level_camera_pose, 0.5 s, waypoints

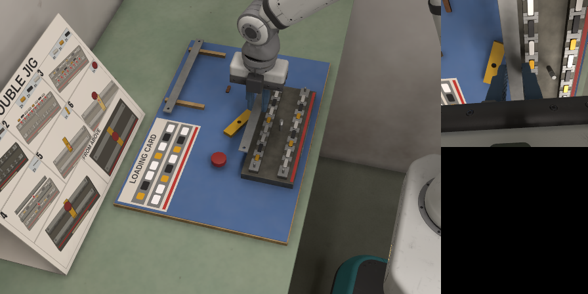R 52 912 862, -1 100 1, 96 1 -27, 19. Camera 991, -2 77 63, 100 3 0
R513728466499600501596501473019

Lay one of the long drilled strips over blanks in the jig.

R518730459500600500596500472000
